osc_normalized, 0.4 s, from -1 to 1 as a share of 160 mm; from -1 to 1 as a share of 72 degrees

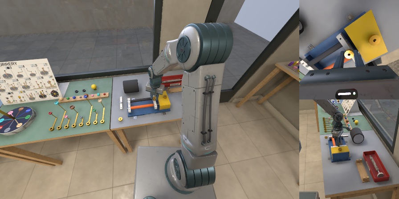R 490 130 94, 0 0 -100, -29 -96 0, 28. Base. Camera -1 152 695, 62 1 -78, 2 -100 0

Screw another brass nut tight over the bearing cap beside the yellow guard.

[0.000, 0.002, -0.001, -0.001, -0.005, -0.711, 1.00, 0.000, 0.000, 0.000]
